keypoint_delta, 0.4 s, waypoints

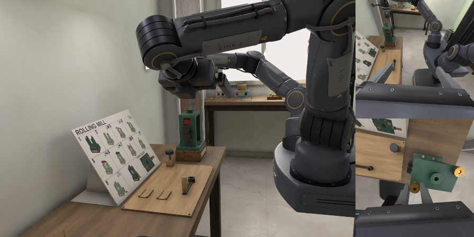R 60 202 1300, 0 100 0, 2 0 100, 25. L 57 70 657, 39 47 79, 90 -2 -43, 110. Base. Camera 459, -1 19 98, 100 5 0

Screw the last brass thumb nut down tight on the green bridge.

R500510500499500505501500495 L500500500 B500500500
